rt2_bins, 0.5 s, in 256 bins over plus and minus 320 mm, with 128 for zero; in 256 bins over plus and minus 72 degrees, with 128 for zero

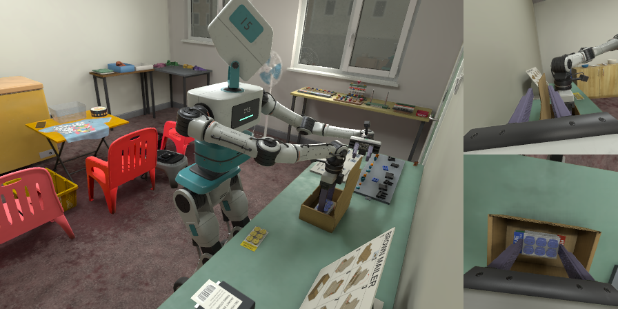R 516 100 823, 0 1 -100, -1 100 1, 92. L 584 225 1029, 15 -99 0, -99 -15 0, 40. Base. Camera 764 -951 1520, -52 73 -44, 80 60 5

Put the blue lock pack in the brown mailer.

0 128 128 128 128 128 128 28 128 128 128 128 128 128 175 128 128 128
